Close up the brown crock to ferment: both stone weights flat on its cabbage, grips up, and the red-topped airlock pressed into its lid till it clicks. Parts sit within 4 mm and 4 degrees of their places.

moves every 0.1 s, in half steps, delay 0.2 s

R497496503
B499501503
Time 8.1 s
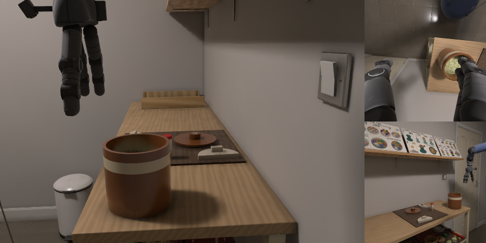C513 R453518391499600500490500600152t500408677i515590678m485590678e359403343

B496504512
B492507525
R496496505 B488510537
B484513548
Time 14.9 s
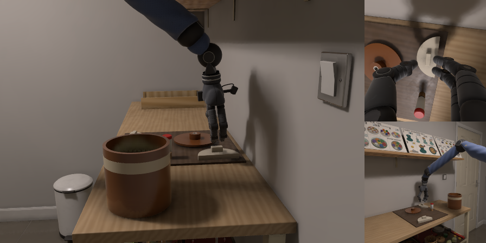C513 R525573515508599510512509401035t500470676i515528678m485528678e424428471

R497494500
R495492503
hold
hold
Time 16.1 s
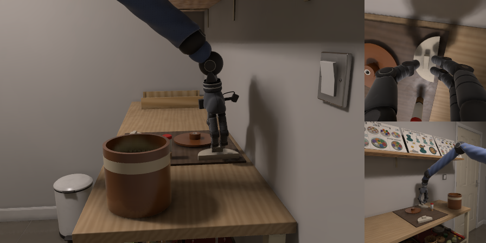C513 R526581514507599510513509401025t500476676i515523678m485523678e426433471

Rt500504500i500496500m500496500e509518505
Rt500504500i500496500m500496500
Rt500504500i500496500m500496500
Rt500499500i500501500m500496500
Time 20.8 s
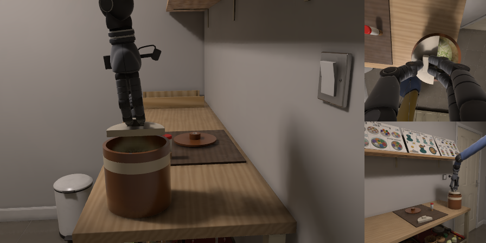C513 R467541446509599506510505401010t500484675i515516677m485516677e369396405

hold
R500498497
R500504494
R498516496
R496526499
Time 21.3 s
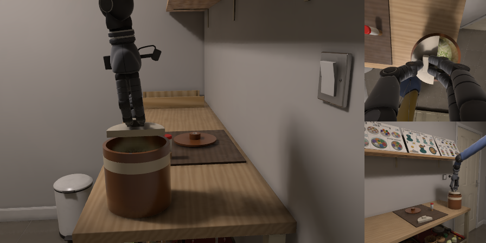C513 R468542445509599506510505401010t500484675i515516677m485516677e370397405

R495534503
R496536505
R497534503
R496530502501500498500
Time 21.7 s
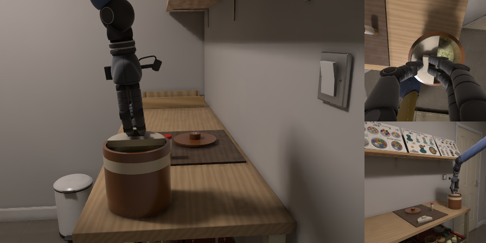C513 R468549445509599506510505401010t500484675i515516677m485516677e372400404

R494528500
R496524499
R496520499
R497516500t500526487i500476489m500476489
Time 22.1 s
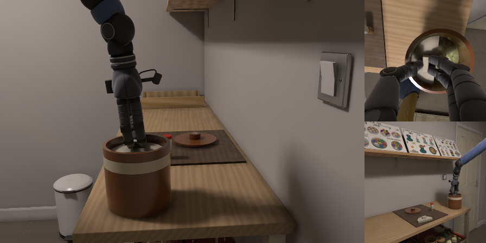C513 R467556446509599507510506401010t500484675i515516677m485516677e376404403

hold
hold
hold
hold
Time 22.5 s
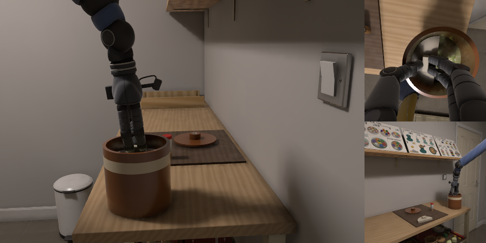C513 R467559446509599506510505401010t500484675i515516677m485516677e378406402

R497500500t500514494i500488495m500488495
R497498500t500501500i500499500m500499500
Rt500499500i500501500m500501500
Rt500498500i500502500m500502500
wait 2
R497476497t500496500i500503500m500503500
R497450497t500488500i500509500m500509500
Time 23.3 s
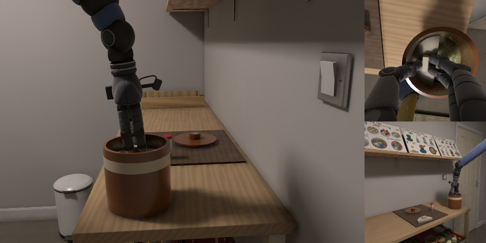C513 R468559445509599507510506401014t500482676i515518678m485518678e378406402

R494418510t500488500m500509500
R490404533500504500500t500493501
R484422575500522503500i500503501
R480458611500540503500m500502501
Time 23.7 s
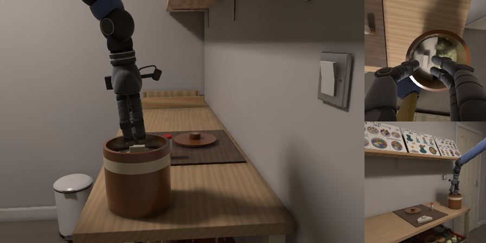C513 R467551446509599507510506401031t500472676i515525678m485525678e373401403

R477490630500552503500i500501500
R476504631502558504500m500501500
R473514631505560504500
R474516630503560503500e570528551
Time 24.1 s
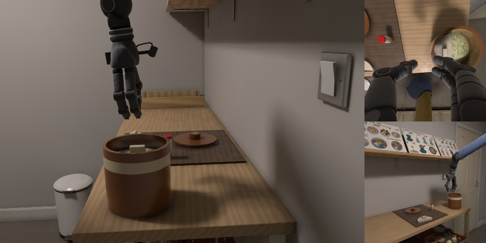C513 R464540466510599504485505401036t500470677i515528678m485529678e375398409

R473522629503558503500e573526562
R473526629504558501500e573528569
R474530624504558501500e568532571
R475532620504558501500e565530578
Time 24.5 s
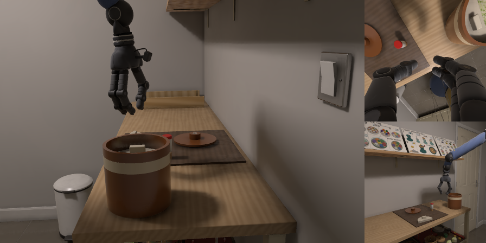C513 R460544493508600501445505417036t500470677i515528678m485529678e389402420

R476534618506558500500e561528583
R476536618506558500500e559528589
R476540618507558501500e555530596
R476542621507558501500e551532601
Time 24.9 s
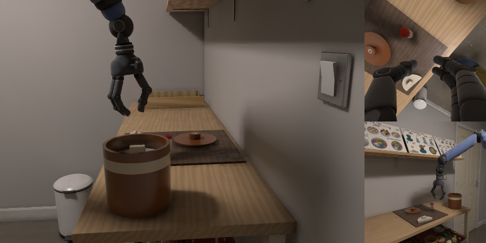C513 R455552519508600499415506447036t500470677i515528678m485529678e402407438

R476546621506558500500
R476550618506558500500
R478550604506544500500e549564578
R482548587504526498500e545568559
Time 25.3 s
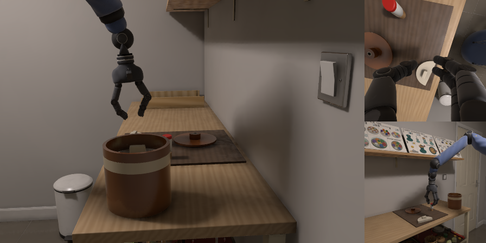C513 R451561544507600498401507487036t500470677i515528678m485529678e413412462

R488538561
R492528540
R493512520503500500500
hold
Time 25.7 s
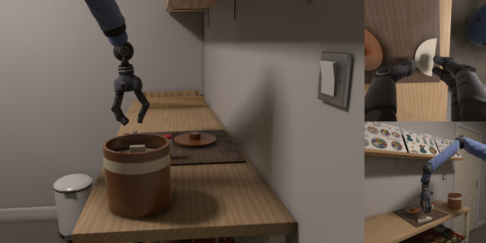C513 R447572562507600497401507509036t500470677i515528678m485529678e420422478

hold
R498498499501500498500
hold
hold
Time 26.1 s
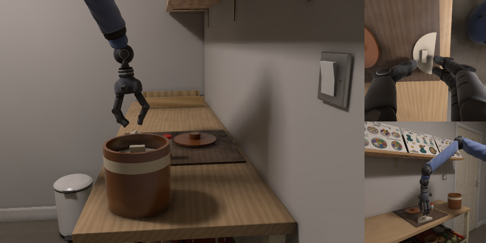C513 R447574565507600498401507509036t500470677i515528678m485529678e421423480

hold
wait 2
R496494499
hold
hold
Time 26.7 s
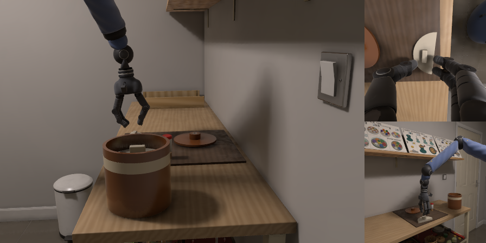C513 R447574565507600498401508509036t500470677i515528678m485529678e421423480

hold
R501508493t500505500i500496500m500496500
R505520488
R505532488t500505500i500496500m500496500
R502534494t500505500i500496500m500496500
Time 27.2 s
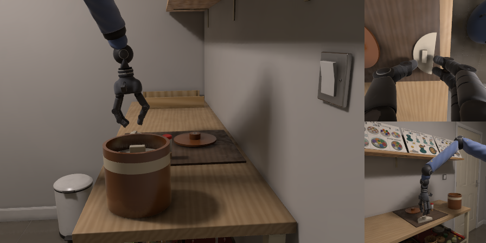C513 R447574565507600498401508509034t500471677i515528678m485528678e421423480

R500530497t500505500i500496500m500496500
R497520500t500505500i500496500m500496500
Rt500505500i500496500m500496500
R496500499t500505500i500496500m500496500
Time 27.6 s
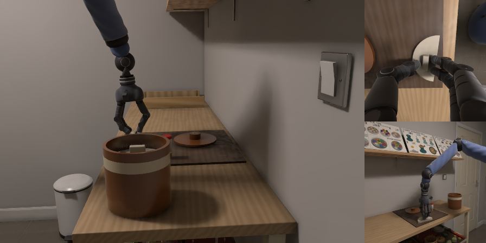C513 R448582563507600498401507509022t500478677i515522678m485523678e423427481

Rt500499500i500496500m500496500
Rt500499499i500496500m500496500
R497496500i500501500m500495500
Rt500502500i500500499m500500499
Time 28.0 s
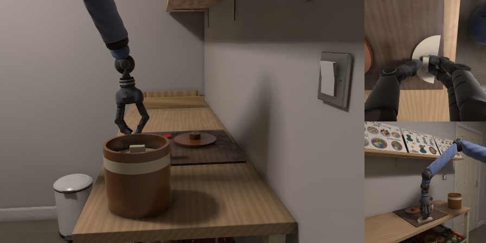C513 R448583563507600498401508509015t500481677i515518678m485518678e424428481

Rt500513496i500492497m500493497
Rt500524489i500482493m500484493
Rt500530484i500477490m500477490
hold
Rt500528485i500477490
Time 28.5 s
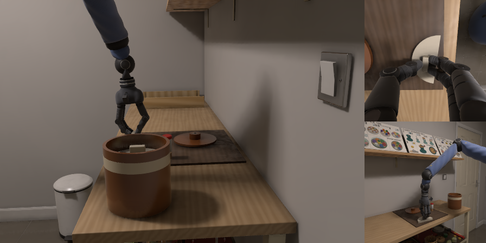C513 R448583563507600498401507509010t500483676i515516677m485516677e424428481

hold
R498484499
R498464496
R500438484501502498500
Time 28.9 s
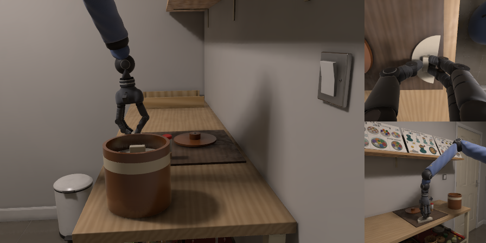C513 R448583563507600498401507509010t500484675i515516677m485516677e424428481

R503414463501506498500
R506408437500516500500
R510414420499526502500
R512428411499534502500e482492404
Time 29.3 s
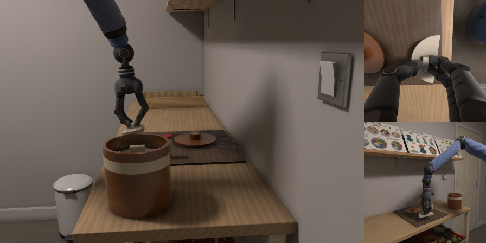C513 R449570558508600499401508513010t500484675i515516677m485516677e421422473

R516436406499536502500
R516444401497538500500
R514448397497538500500
R515452395497536500500
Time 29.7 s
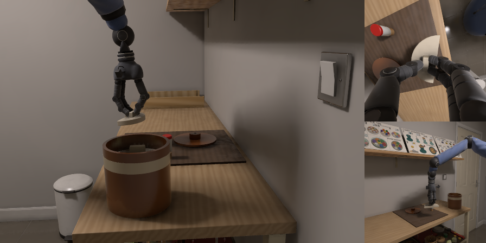C513 R452556539506600498407507535010t500484675i515516677m485516677e415419452

R515456392499536502500
R516460391497538500500
R516464391497538500500
R518466392497536500500t500527486m500477489
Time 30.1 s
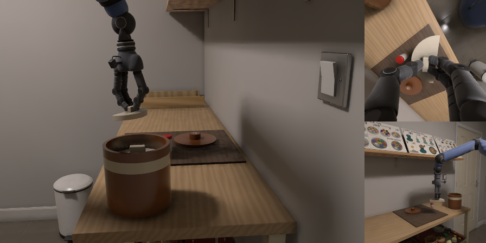C513 R455548520505600497417506556010t500484675i515516677m485516677e409421430

R515470392497536500500
R514472394497534500500e467522430
R515476395497534500500e455480454
R517478396497534500500e443438481
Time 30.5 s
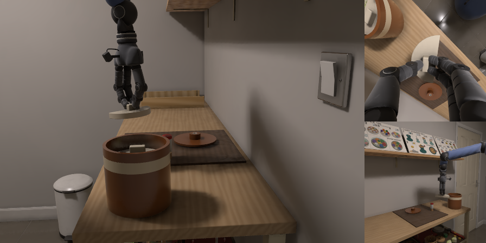C513 R459542495504600496437506577010t500484675i515516677m485516677e402428410

R517480394498536499500e440426491
R515482389498536499500e448460475
R517486384498536499500e461494459
R517494384500536500500e469512456
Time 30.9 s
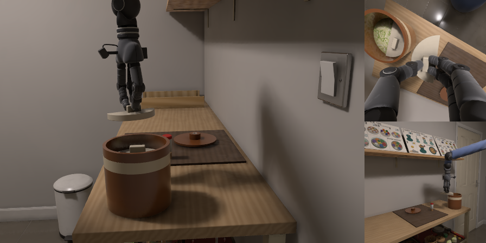C513 R463539473502600495458505591010t500484675i515516677m485516677e390419403

R517500386500536500500e474514462
R516504391498532499500e477514468
R513508401498522499500e484512476
R511510415497510500500
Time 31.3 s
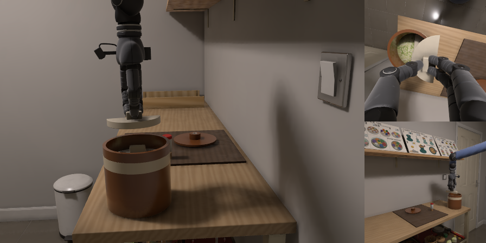C513 R467539449500600496483504598010t500484675i515516677m485516677e381419393

R506510437
R505506460t500526487i500476489
R500500482498500499500
hold
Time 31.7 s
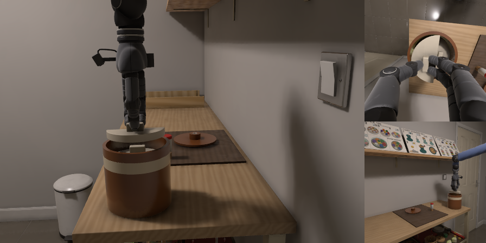C513 R469542433499600495490505599010t500484675i515516677m485516677e377420389

hold
hold
hold
hold
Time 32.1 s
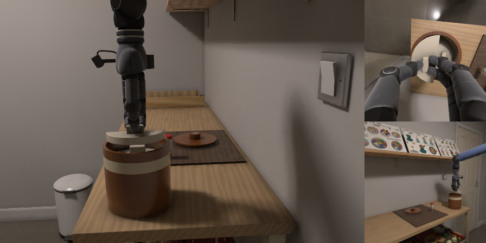C513 R469542431500600495490505599010t500484675i515516677m485516677e376420388

R497496503
hold
hold
R497494500
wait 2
R497504500
R496518499499502502500
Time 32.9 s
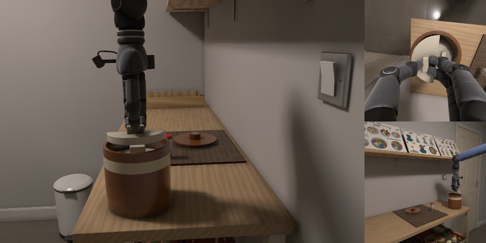C513 R470542431500600494490505599010t500484675i515516677m485516677e377420389

R495530496
R498536493
R498534493
R497532497
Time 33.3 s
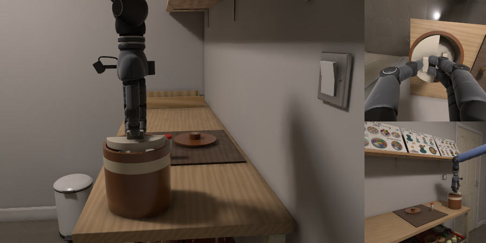C513 R470547431499600494491506599010t500484675i515516677m485516677e378422389

R494528500
R496526502
R497520503
R497516503
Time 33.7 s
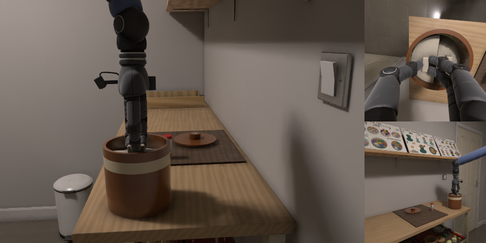C513 R470555430499600494491506599010t500484675i515516677m485516677e381426388

R496510502
hold
hold
Rt500517493i500484493m500484494
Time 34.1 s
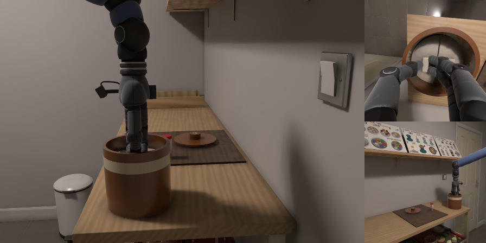C513 R470559431499600494491506599010t500484675i515516677m485516677e382429387

R497496500t500504499i500496499m500496499
R497496500500500500500t500499500i500501500m500501500
Rt500498499i500503500m500502500
Ri500502500
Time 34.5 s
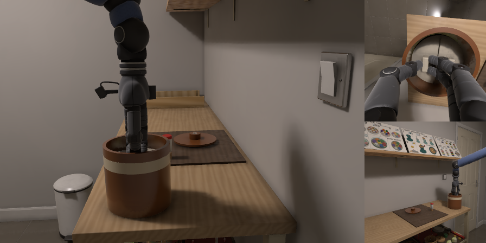C513 R470559431499600494491506599011t500483676i515516677m485516677e382429387

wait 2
Rt500501500
hold
R497492500t500496500i500504500m500505500
R496474505t500485500i500514500m500514500
R497450510t500476501i500520501m500520501
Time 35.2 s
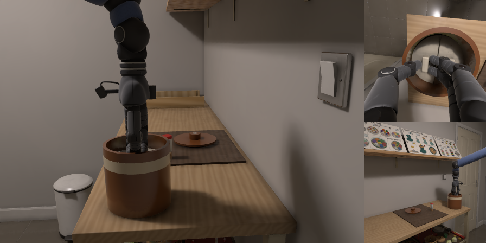C513 R470559431499600494491506599015t500480675i515518677m485518678e382429387

R499424523t500483501
R502412538
R509430567t500499500i500504500m500504500e521482534
R515460594503500500500e545500543
